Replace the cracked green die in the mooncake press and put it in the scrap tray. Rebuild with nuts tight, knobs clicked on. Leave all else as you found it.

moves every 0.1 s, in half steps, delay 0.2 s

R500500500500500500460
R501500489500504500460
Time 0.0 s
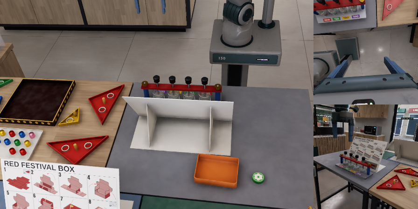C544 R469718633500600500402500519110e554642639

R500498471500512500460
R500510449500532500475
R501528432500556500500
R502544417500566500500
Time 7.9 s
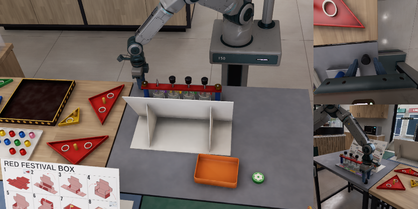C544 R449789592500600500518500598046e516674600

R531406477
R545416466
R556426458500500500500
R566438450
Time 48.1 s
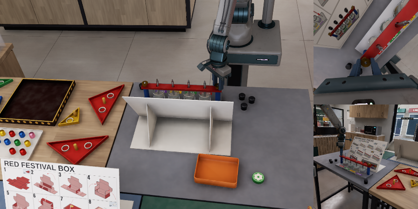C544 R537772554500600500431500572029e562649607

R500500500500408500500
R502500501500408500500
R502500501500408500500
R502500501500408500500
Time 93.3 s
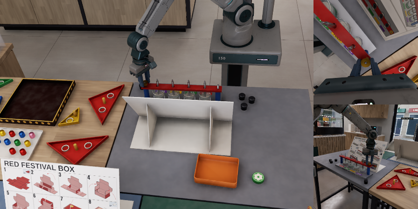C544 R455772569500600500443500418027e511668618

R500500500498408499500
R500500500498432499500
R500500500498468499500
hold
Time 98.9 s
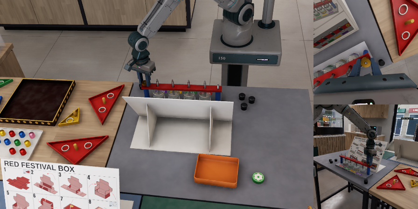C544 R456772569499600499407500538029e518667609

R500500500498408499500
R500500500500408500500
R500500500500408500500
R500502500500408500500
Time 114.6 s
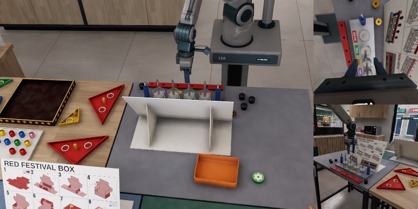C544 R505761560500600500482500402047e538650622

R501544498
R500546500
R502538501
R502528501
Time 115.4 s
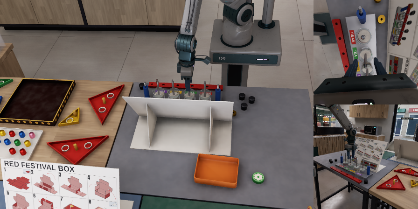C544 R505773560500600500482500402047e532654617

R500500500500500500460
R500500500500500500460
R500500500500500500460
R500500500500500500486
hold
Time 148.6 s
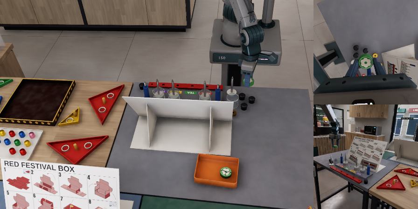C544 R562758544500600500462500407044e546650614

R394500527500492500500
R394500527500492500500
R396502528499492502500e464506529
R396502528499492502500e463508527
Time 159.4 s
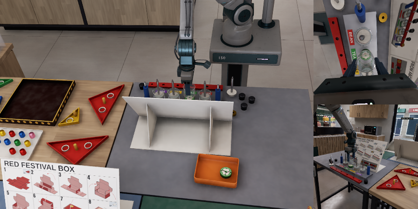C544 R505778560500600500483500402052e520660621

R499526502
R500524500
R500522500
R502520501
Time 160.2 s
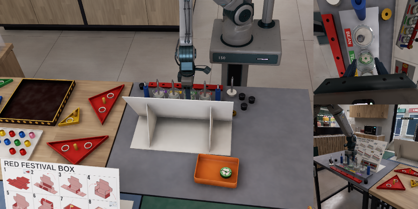C544 R505787560500600500483500402052e516664617

R500502500500498500520
hold
hold
hold
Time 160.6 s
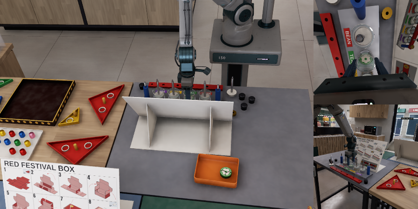C544 R505787560500600500483500401067e516664617

R502500501
hold
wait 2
R500476500
R500448500
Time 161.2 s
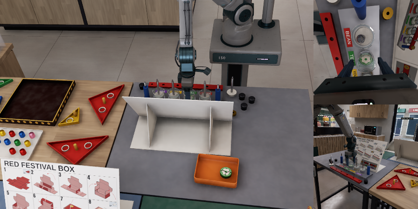C544 R505787560500600500483500401072e516664617

R505422503
R514410502
R532408507
R551416509
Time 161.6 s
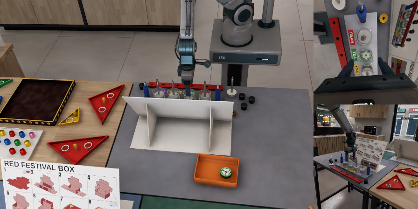C544 R506773560500600500483500401072e523657624

R573436515
R587458517
R595480519
R599494521
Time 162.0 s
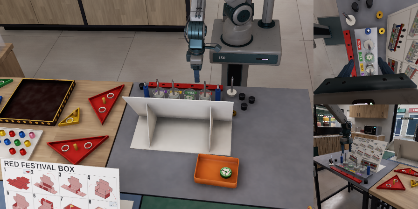C544 R521759563499600500483500401072e539647630

R601504521e553482510
R599514521e544488505
R593528520
R583540515
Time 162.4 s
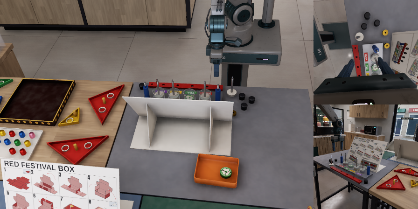C544 R542759568499600500483500401072e551643633

R557546511
R528544507
R510526503
hold
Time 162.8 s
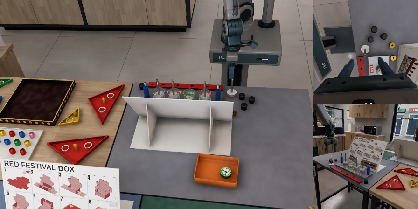C544 R555768570500600500483500401072e551644628

hold
hold
hold
hold
R498516499500502500474
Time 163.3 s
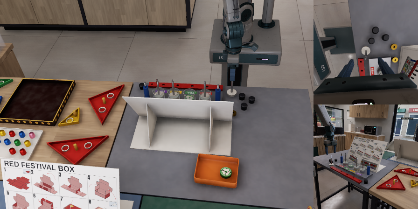C544 R555769570500600500483500401072e550645627

R498534499
R498546499
R499546502
R501538503
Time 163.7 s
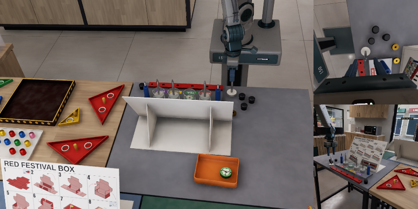C544 R555775570500600500483500402046e546647622

R502526501
R500514500
hold
hold
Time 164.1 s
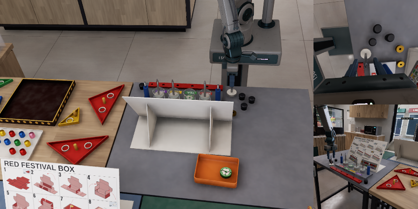C544 R555782570500600500483500402046e544650617

hold
R500500500500500500460
R500500500500500500460
R500500500500500500466
hold
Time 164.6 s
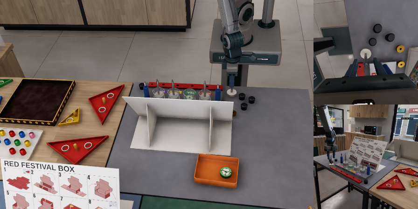C544 R555782570500600500483500402019e544650616

hold
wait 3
R500474500
R498446499
R490418497
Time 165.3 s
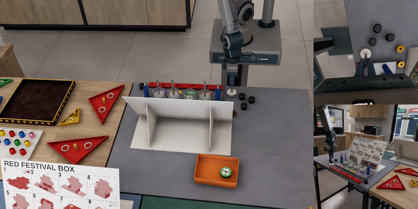C544 R555781570500600500483500402009e544649618

R483404494
R472400493
R461404493
R443412489
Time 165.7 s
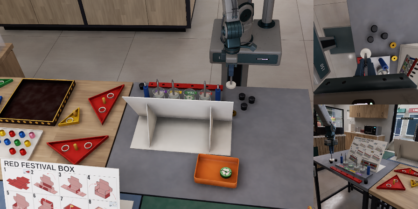C544 R552763569500600500482500402009e556642633

R430424484
R416440482
R405456481
R399472480e425514495
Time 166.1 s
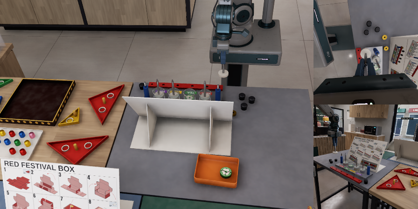C544 R540746567500600500483500402009e562641637

R399488480
R401512479
R409538481
R432566485
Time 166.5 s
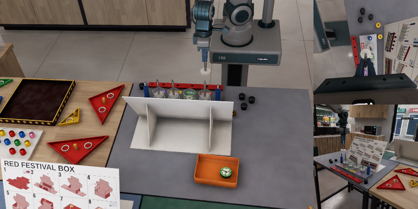C544 R518741563500600500482501402009e544645635

R455582492
R478576494
R494558499
R500530500
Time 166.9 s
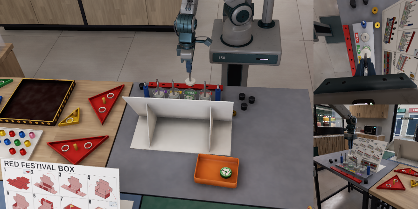C544 R505755560500600501482501402009e529652630

R502508501500498500500
hold
hold
hold
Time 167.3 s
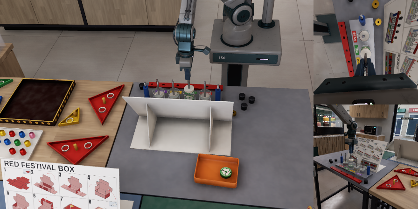C544 R505760560500600500483500401009e527653628

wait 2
R500514500
R500528500
R502532501
R502530501
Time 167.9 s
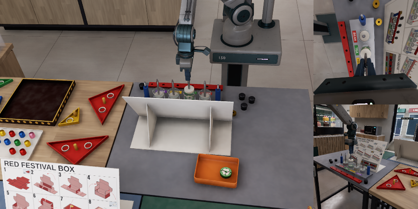C544 R505763560500600500483500401009e526654627

R502530501
R500532500
R499530502
R500524500
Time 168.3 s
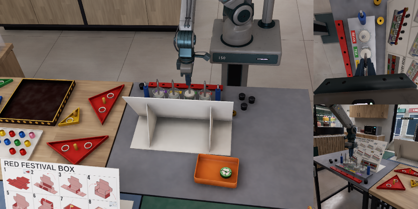C544 R505770560500600500483500401009e523657625

R502514501
hold
hold
hold
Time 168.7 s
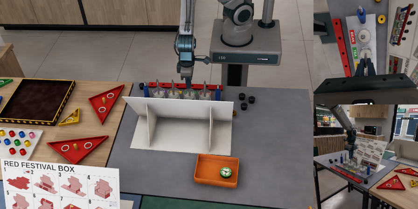C544 R505773560500600500483500401009e522658624

R500500500500500500500
hold
hold
hold
R500500500500500500539
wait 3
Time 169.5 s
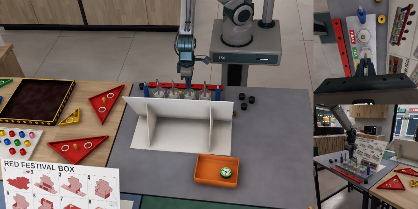C544 R505773560500600500483500401036e522658624

hold
hold
R500476500
R499450502
R499428506
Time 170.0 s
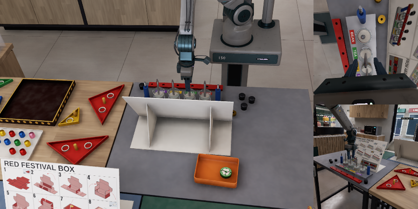C544 R505771560500600500483500401048e523657625

R498424514
R493454539
R491496565
R489528583
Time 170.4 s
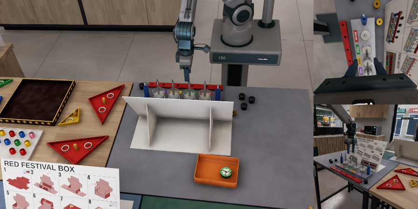C544 R504758564500600500483500401048e531651632

R488546590
R488560585500502500500
R490572573
R494588546
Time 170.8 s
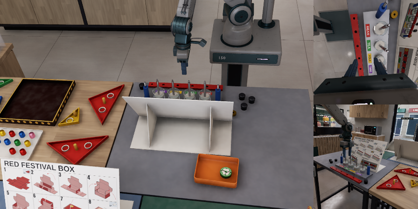C544 R502767582500600500483500402048e532649638

R499596521
R500584504
R502560501
R501530503
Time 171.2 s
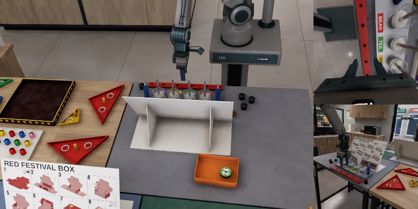C544 R501786588500600500482500402048e522656634

hold
R500500500
hold
hold
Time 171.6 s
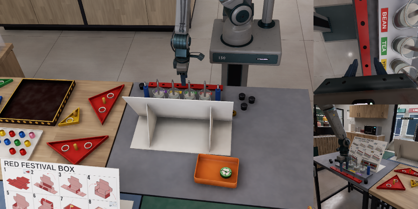C544 R501790588500600500482500402048e519658632

hold
R500520500
R501540498
R501544498
R500532500
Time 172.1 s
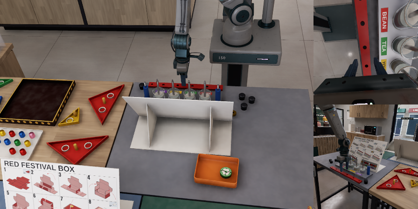C544 R501792588500600500482500402048e517660629

R502518501
hold
R500500500
hold
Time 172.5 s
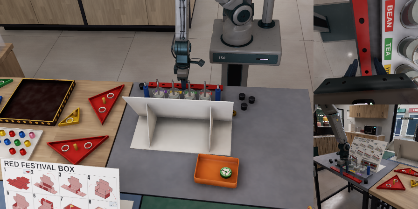C544 R501798588500600500482500402048e515662626

R500500500500500500460
R500500500500500500460
R500500500500500500469
hold
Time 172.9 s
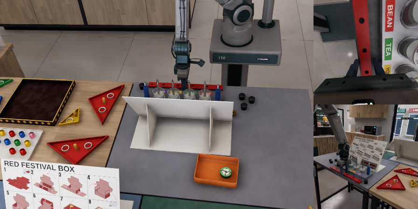C544 R501798588500600500482500402031e515662626

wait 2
R500474500
R499446497
R498418490
R496402480
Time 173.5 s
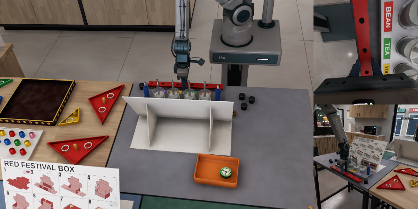C544 R501793588500600500482500402031e518659630

R492398465
R491404454
R487414439e518490504
R485424429e502500492
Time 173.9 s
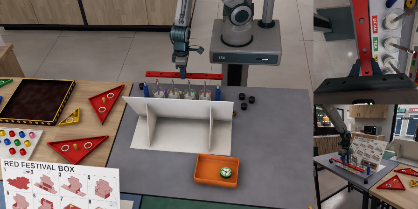C544 R500772582500600500482500402031e528652636

R485438424e492508479
R485452424e486512469
R490482442
R494508466500500500500
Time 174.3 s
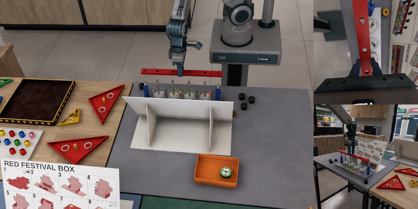C544 R497759566500600500482500402031e527653633

R497512488
hold
R500498500
R500498500
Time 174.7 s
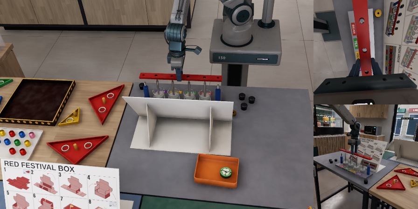C544 R496760561500600500482500402031e524655629

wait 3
R500500500
R500504500500498500500
R502506501
R501508503500498500500
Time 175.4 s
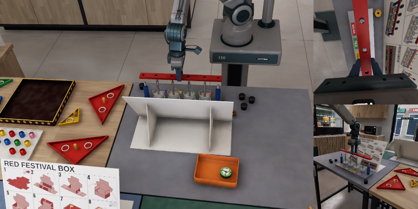C544 R496760561500600500482500402031e524655629

R499508502
R499508502
R500508500
R500508500
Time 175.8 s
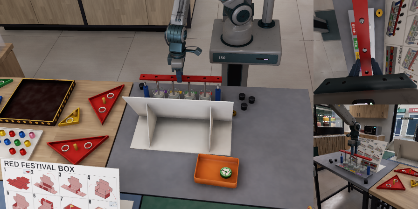C544 R496762561500600500484500401031e523656629

R500508500
R500506500
R500504500
hold
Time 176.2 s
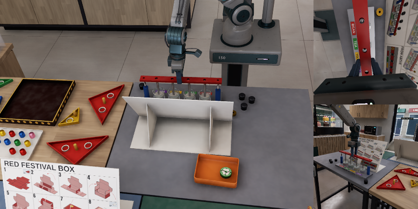C544 R496765561500600500484500401031e522657628

hold
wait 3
R502500501
R503502499
R503504499
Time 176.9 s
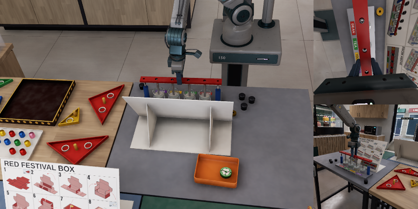C544 R496765561500600500484500401031e522657628

R500506500
R499508502
R500512500
R500514500
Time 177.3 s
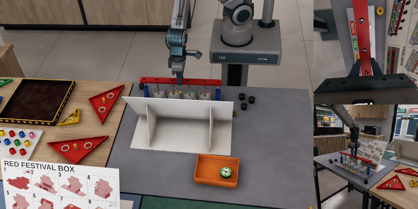C544 R496766561499600500484500401031e522657627

R500514500
R499510502
R500496500500500500500
R500490500500500500500
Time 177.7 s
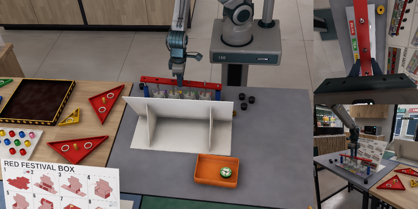C544 R496769561499600500484500401032e520658626

hold
hold
hold
hold
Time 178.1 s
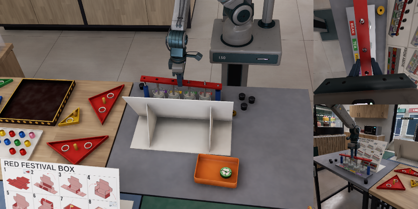C544 R496768561500600500484500401031e521658627

hold
R499496502498500499500
hold
R499498502
R497502501
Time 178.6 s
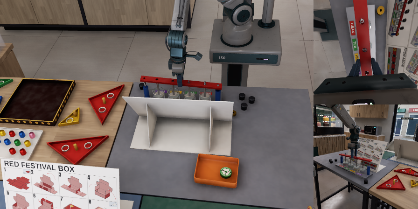C544 R496768562500600500483500401031e521657627

R497506501
R499506502
R499504502
hold
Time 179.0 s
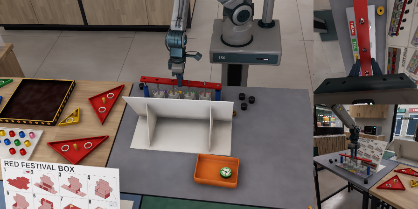C544 R496769562501600499483500401031e520658627

hold
R498500499
R498510499
R499518502
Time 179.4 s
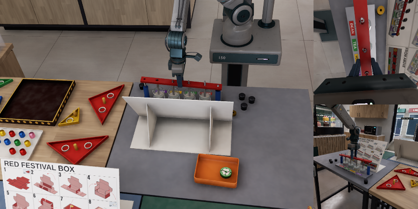C544 R496770562500600499483500401031e520658627

R501518503
R502510501
R502504501
R501502503
